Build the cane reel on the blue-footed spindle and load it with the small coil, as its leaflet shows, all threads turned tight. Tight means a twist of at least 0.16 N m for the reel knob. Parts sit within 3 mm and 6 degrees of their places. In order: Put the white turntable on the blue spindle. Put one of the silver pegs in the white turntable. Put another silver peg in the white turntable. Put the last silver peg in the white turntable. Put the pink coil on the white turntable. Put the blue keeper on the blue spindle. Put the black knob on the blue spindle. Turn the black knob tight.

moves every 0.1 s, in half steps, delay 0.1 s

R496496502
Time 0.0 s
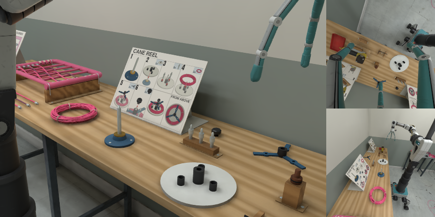C520 R562528377500600500432500574175t500404700i583548700m417548700e498470317

R494500508500496500500t500506500i495497500m505497500
R487508519500488500500t500512500i490494500m510494500
R478522541500476500500t500512500i490494500m510494500
R466536566500464500500t500511500i491495500m509495500
R457548586500456500500t500511500i490495500m510495500
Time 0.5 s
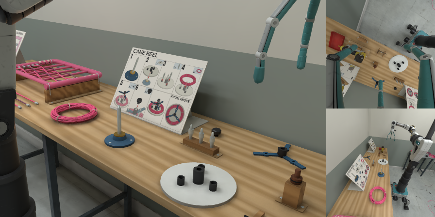C520 R561530381500600500427500569154t500417700i572541700m428541700e500472318

R450556599500452500500t500511500i491495500m509495500e539538524
R446562605500450500500t500511500i491495500m509495500e536516530
R443566609500448500500t500511500i491494500m509494500e530468540
R443568613502446500500t500511500i491494500m509494500e529444550
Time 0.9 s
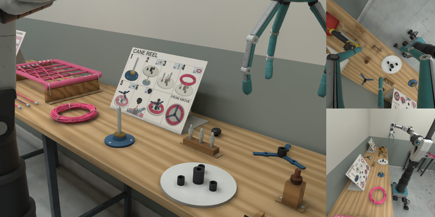C520 R555538393500600499414500551129t500430700i562536700m438536700e504476321

R443568615502446500500t500511500i490494500m510494500e532438560
R443570615502446500500t500511500i490495500m510495500
R443572613502446500500t500511500i490495500m510495500
R443574611504446500500t500512500i490494500m510494500
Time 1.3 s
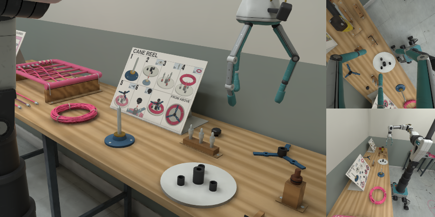C520 R545550412500600498402500521096t500447700i547527700m453527700e511462335

R445576611504448500500t500512500i490494500m510494500
R445578609504448500500t500512500i490494500m510494500
R445580607504448500500t500512500i489494500m511494500
R448582599504446498500t500506500i489494500m511494500
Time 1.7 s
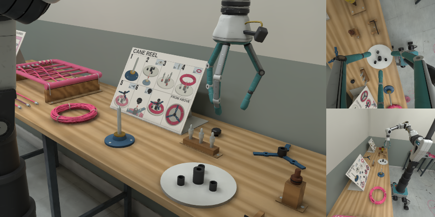C520 R537563429500600499400499493065t500463700i535520700m465520700e519456353

R453580589504446498500t500505500i495497500m505497500
R464572570502446498500
R473560550502448500500t500510498i491495497m509494497
R484548529502454500500t500501500i498499500m502499500
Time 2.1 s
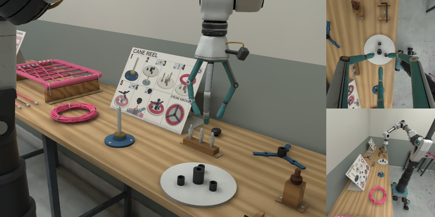C520 R531574442500600499405500468050t500470700i527516700m473516700e523456366

R489534515502464500500
R494522506502478500500
R496510502502488500500t500499500
hold
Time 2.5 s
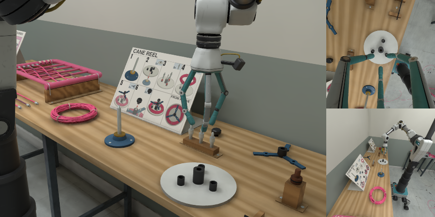C520 R529581446500600500415500448045t500471700i525515700m475515700e526458372

hold
hold
hold
hold
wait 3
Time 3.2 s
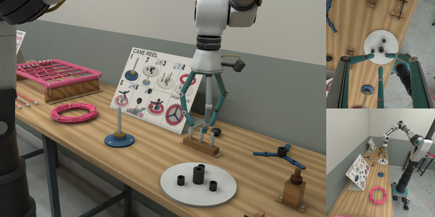C520 R529581446500600500416500446046t500471700i525515700m475515700e526459372

R494496500
Re502510492
hold
hold
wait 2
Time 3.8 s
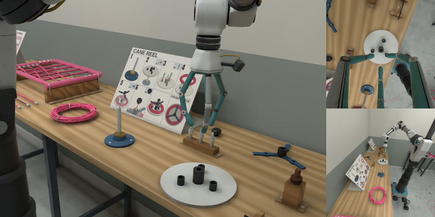C520 R529581446500600500416500446046t500471700i525515700m475515700e526459371

R496500500
R496512500e495500510
R496530500e493504520
R496550502e492512530
R498560502e494524530
R498560500e497534522
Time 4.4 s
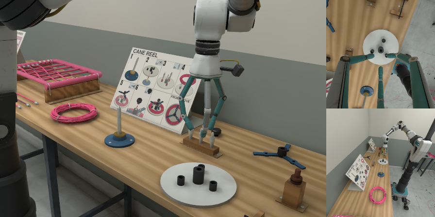C520 R529586446500600500415500447046t500471700i525515700m475515700e525460376

R498556500e497538516
R498552500500500500500e497542510
R498552500e497544510
R498554500e499546510
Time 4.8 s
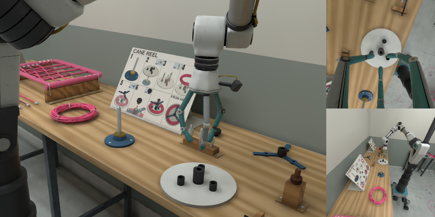C520 R529595446500600500416500446046t500471700i525515700m475515700e524464378

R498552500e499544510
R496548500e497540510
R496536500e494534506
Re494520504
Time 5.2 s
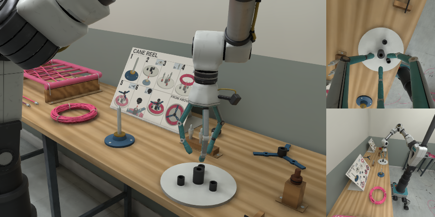C520 R529604446500600500416500446046t500471700i525515700m475515700e524471381

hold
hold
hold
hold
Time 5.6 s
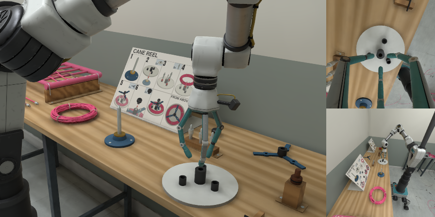C520 R529606446500600500416500446046t500471700i525515700m475515700e523471381

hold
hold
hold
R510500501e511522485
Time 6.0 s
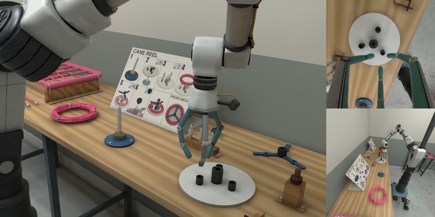C520 R529606446500600500416500446046t500471700i525515700m475515700e523471381

R526504502e518536475
R548510501e522546475
R560520502e523548483
R554536501e522544499
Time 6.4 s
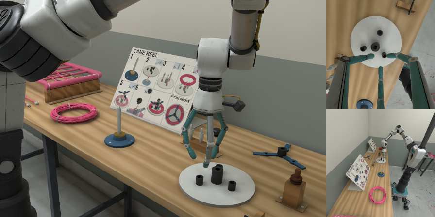C520 R535607446499600500416500446046t500471700i525515700m475515700e525476379

R536552502t500503500i497498500m503498500e523544513
R516556501500500498500t500505500i495497500m505497500e521540519
R504550500t500505500m505497500e517532517
R498534498t500501500i495497500m505497500
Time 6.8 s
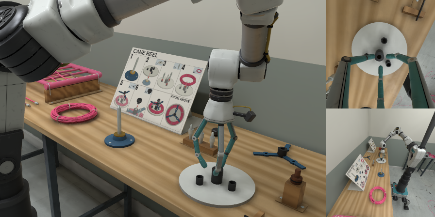C520 R540615446500600500416500446037t500474700i521512700m479512700e528482381

Ri495497500m505497500
Ri495497500m505497500
Ri500500499m505497500
Rm505497500
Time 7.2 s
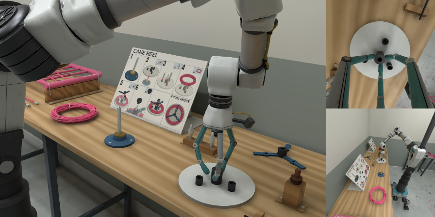C520 R540618446500600500416500447030t500473700i518511700m485508700e529483382

Rm505497500
Rm505497500
Rm505497500
Rt500504499i497498499m504498498
Rt500509497i491494497m510494495
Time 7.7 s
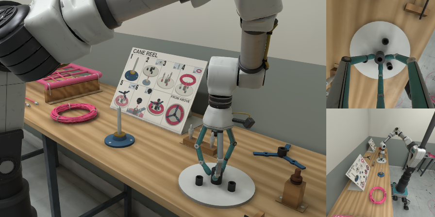C520 R540618446500600500416500446027t500473700i519511699m490506700e529483382

Rt500512497i487492496m513492494
Rt500513497i485491495m514491494
Rt500514496i483489494m516490492
Rm516490493
R498494500i485488494
R498484502
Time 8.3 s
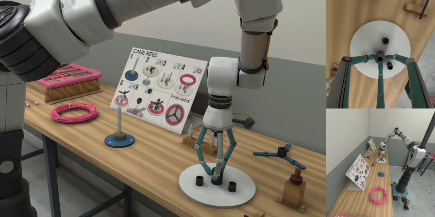C520 R540618446500600500416500446022t500476699i516511699m493505699e529483382

R496472502
R494450502500502500500
R492432502500504500500
R492414502500506500500
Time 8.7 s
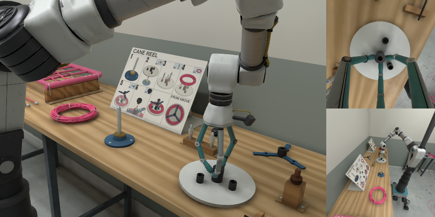C520 R540615446500600500415500447022t500476699i517511699m494504699e528482381

R492404502500508500500t500516495i482486492m516490492
R492414502t500518495i480484491m518488491
R492430502500506500500t500520494i477482490m520487490
R494456502
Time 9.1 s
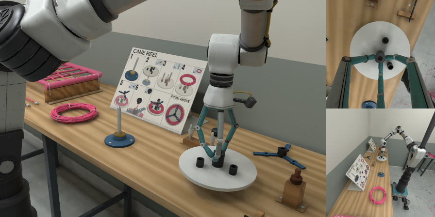C520 R539602446500600500414500450021t500476699i516511699m494504698e524475376

hold
hold
hold
hold
